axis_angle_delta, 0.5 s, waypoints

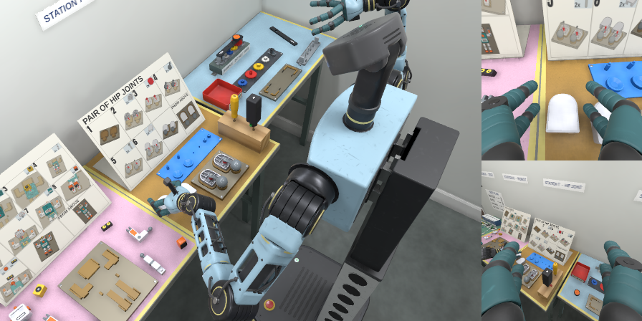R 327 -328 520, 84 45 -29, 49 -87 7, 112, tips 19 -66 131, 19 66 131, -19 66 131, -19 -66 131. L 535 203 57, 82 -9 -57, -10 -99 0, 65, tips 19 40 131, 19 -40 131, -19 -40 131, -19 40 131. Base. Camera -69 662 1155, 34 -52 -79, -84 -55 0

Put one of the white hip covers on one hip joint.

right position: 0.0 0.0 0.0
left position: -0.1 0.1 -2.5; rotation: -0.23 -0.13 -0.97 0.3; gripper: 3.2; thumb: 0.0 -1.7 0.0; index: 0.0 1.6 0.0; middle: 0.0 1.3 0.0; ring: 0.0 -1.2 0.0
base: 0.0 0.0 0.0
